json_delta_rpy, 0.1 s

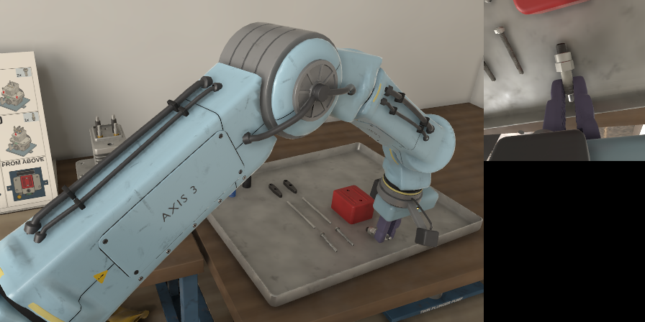R 286 -613 29, 14 1 -99, 8 -100 1, 10. Base. Camera -201 -146 507, 81 -33 -48, -36 -93 3

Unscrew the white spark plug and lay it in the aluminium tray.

{"arm": {"grip": 0.34}}
